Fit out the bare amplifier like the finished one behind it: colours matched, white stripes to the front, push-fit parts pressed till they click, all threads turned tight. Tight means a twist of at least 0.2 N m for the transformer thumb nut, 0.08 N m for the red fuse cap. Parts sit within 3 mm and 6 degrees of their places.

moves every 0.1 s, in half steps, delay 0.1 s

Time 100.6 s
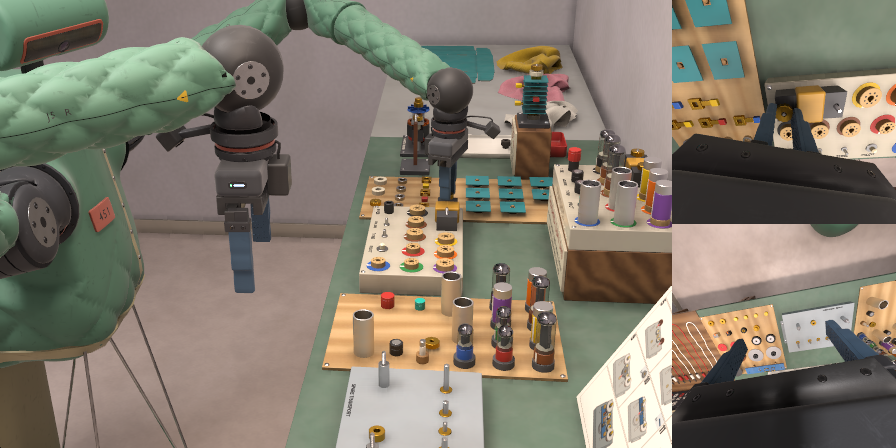C525 R475615471500600500508500600110e355577435 L554681666500600500441500419022e476602764

L498496503502612501500
L498496503502614501500
L498496503500612500500e510520497
L498496503500610500500
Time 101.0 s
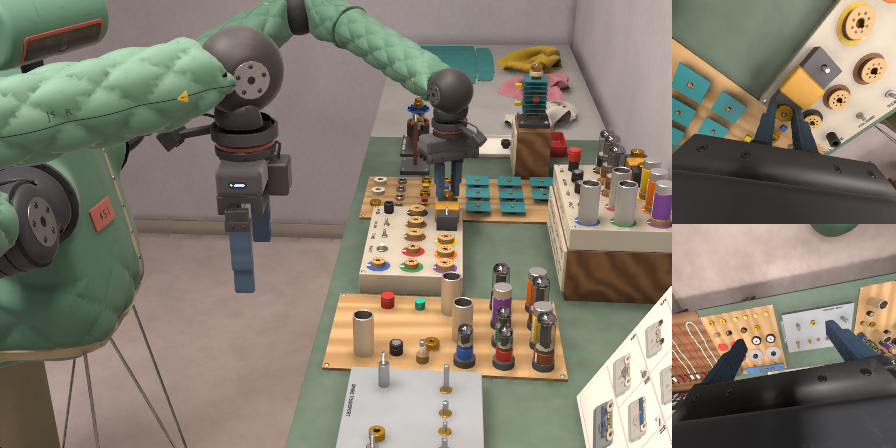C525 R476615471500600500508500600110e355577435 L554681666500600500401500485022e476606765

L498496503500612500500e508512496
L498496503500614500500
L498496503500612500500
L498496503500610500500e510518497
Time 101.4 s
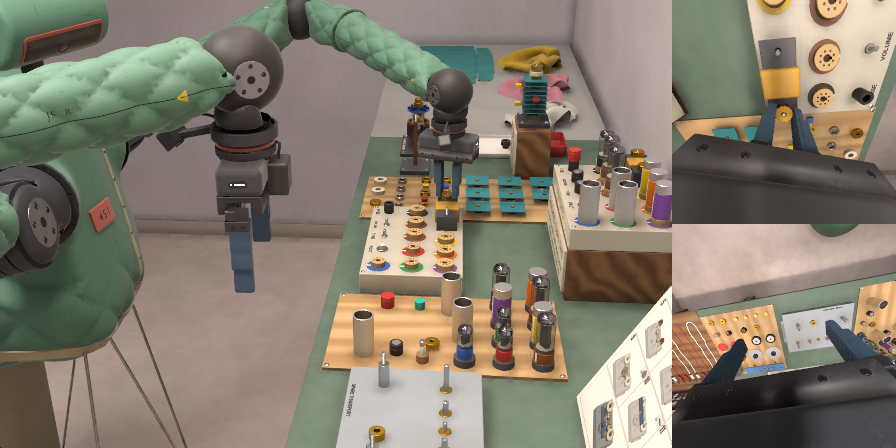C525 R476615471500600500508500600110e355577435 L554681666500600500420500560022e476609766

L498496503500612500500
L498496503500610500500e509512494
L498496503500610500500
L498496503500612500500e509512494
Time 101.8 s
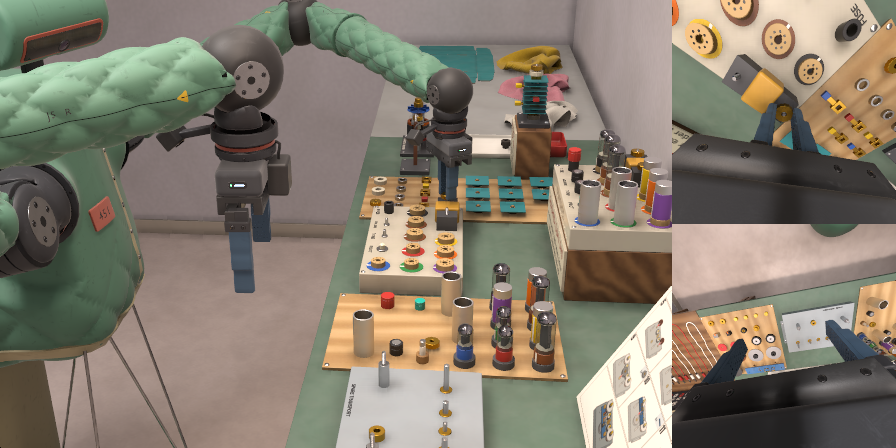C525 R475615471500600500508500600110e355577435 L554681666500600500485500599022e477611767

L498496503500612500500
L498496503500612500500
L498496503500588500500e509512494
L498496503500546500500
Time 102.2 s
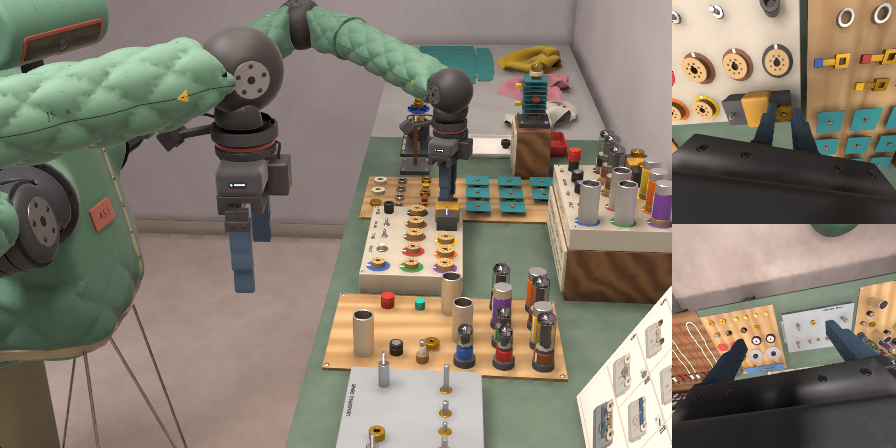C525 R476615471500600500508500600110e355577435 L554681666500600499559501581022e477614767

hold
hold
hold
L498496503501498498510
hold
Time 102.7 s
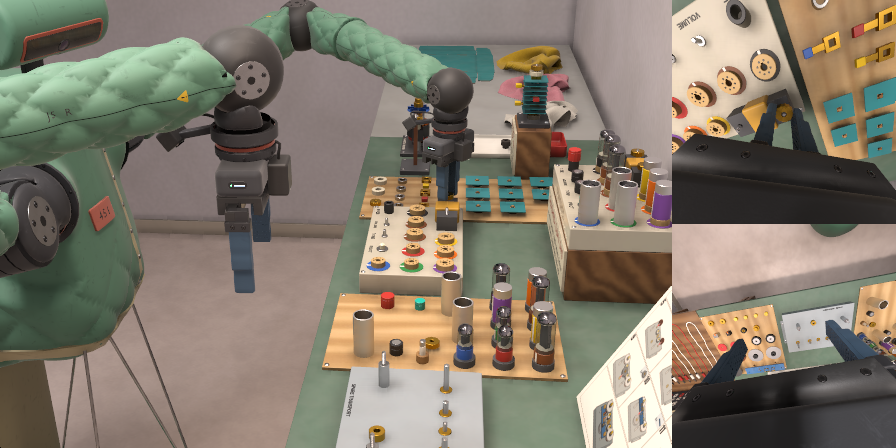C525 R476615471500600500508500600110e355577435 L554681666500600499568500573022e477614767

hold
hold
L499498502500476500500
L499498502500434500500e507494490
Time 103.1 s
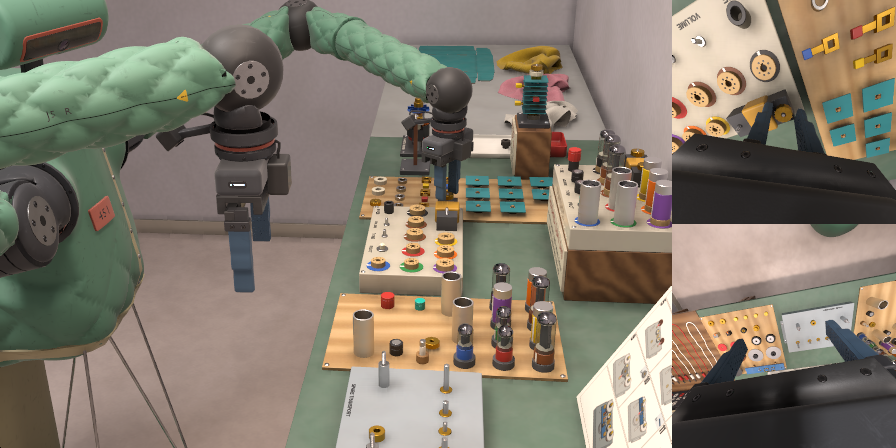C525 R475615471500600500508500600110e355577435 L553681667501600500567500574032e477614767

L499498502500404500500
L497496500500392500500e505486489
L497496500500388500500
L499496502500388500500
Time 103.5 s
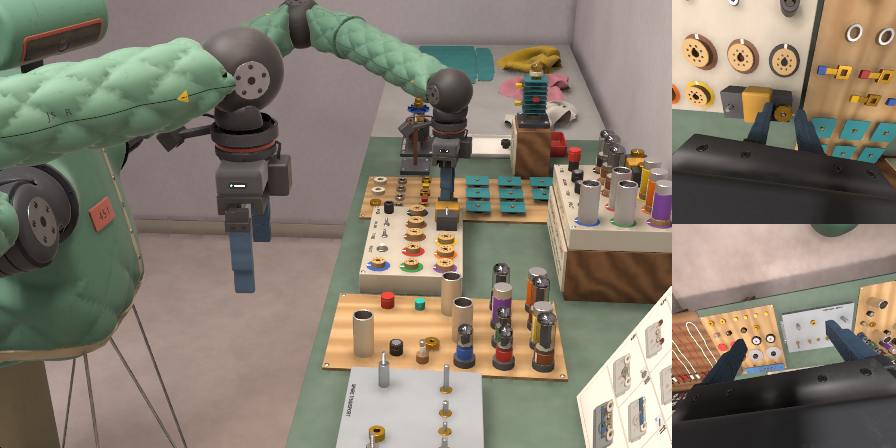C525 R476615471500600500508500600110e355577435 L553681666500600500506500600032e477611766

L498498503500390500500e506492492
L498498503498388499500
L499498502498388499500e504486491
L499498502498388499500
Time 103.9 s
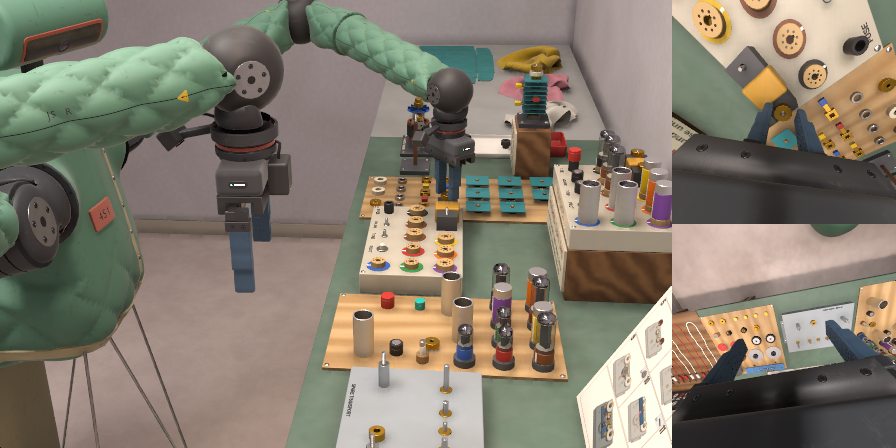C525 R476615471500600500508500600110e355577435 L553681667500600500434500575032e476609766

L499496502500390500500e507484487
L498496503500392500500
L499498502500390500500e505486489
L497500500500390500500
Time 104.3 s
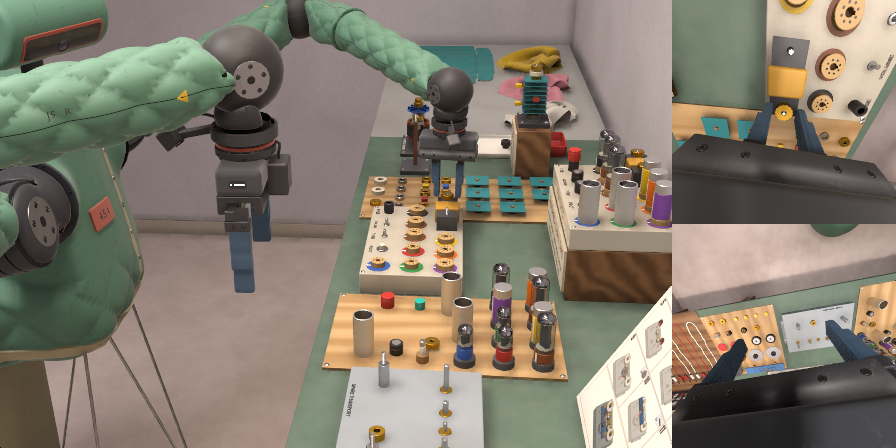C525 R475615471500600500508500600110e355577435 L553681667500600500400500507032e476605765

L499498502500388500500e505486489
L498496503498390499500
L498496503498390499500e504482488
L498498503500390500500
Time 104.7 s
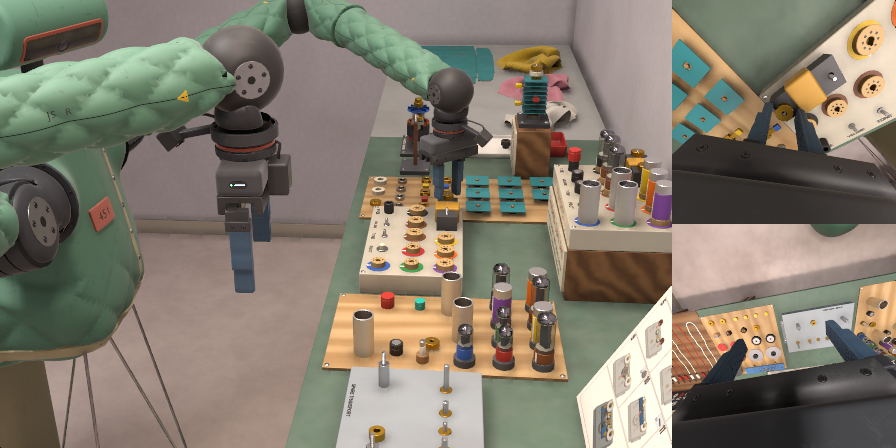C525 R476615471500600500508500600110e355577435 L553681667500600500425500434032e476602764

L499496502500390500500
L497498500500390500500e506482485
L497498500500390500500
L499496502500388500500
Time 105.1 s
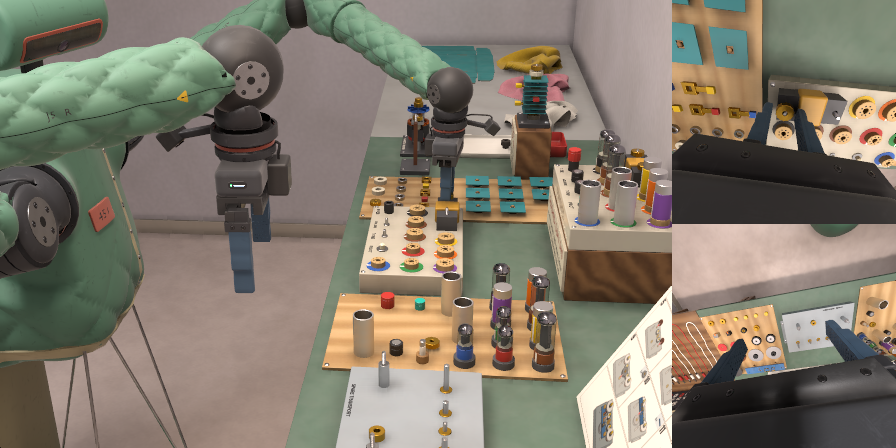C525 R476615471500600500508500600110e355577435 L553681666500600500494500400032e475598763

L498498503500390500500e506482485
L498498503500388500500
L499496502500388500500
L499498502500390500500e507480480
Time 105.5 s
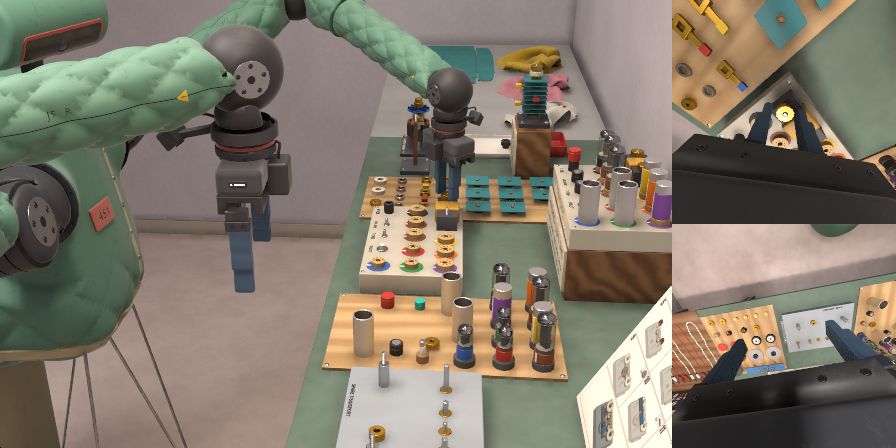C525 R475615471500600500508500600110e355577435 L553681667500600500566500425032e475594761

L499498502500390500500
L499496502500390500500
L499498502500412500500e506480482
L498498503500452500500
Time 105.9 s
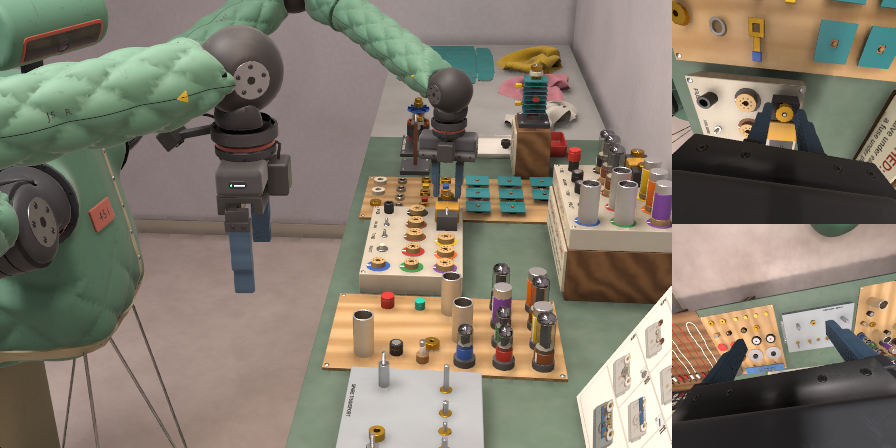C525 R476615471500600500508500600110e355577435 L553681666500600500600500493032e474589759

hold
hold
hold
L499498502500502500468
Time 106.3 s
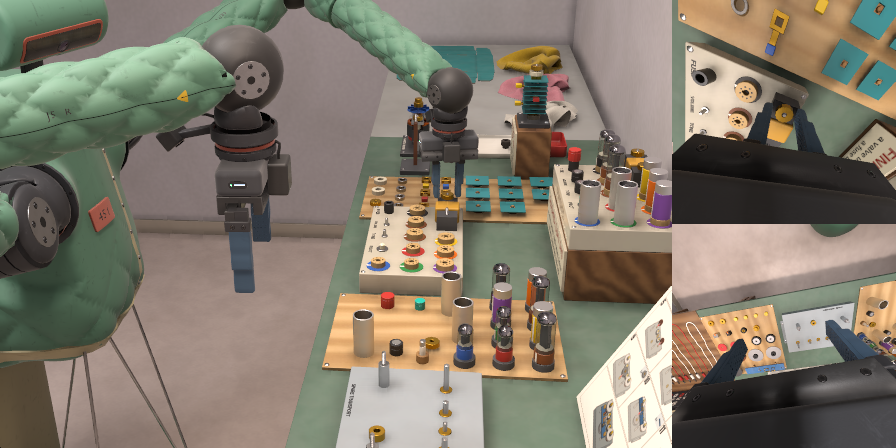C525 R476615471500600500508500600110e355577435 L553681667500600500600500504032e474588758

hold
hold
hold
L497496500500524500500
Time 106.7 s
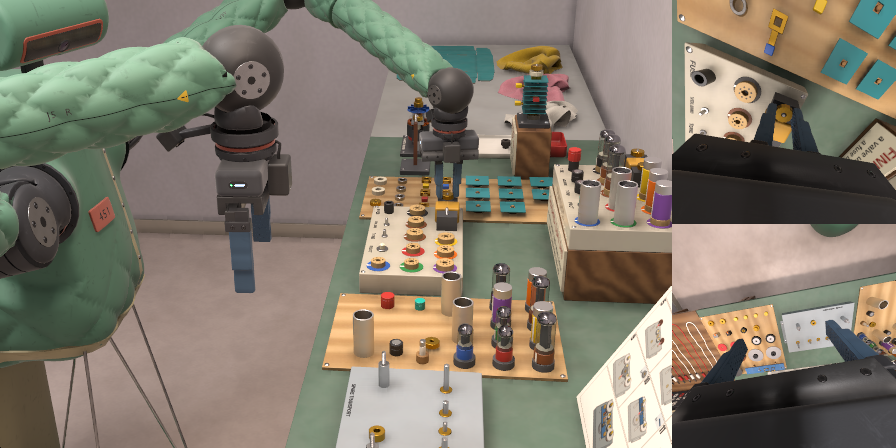C525 R476615471500600500508500600110e355577435 L554681667500600500600500504022e474588758

L497496500500566500500
L497496500500600500500e511528505
L496496502500614500500
L496496502500614500500e510526503
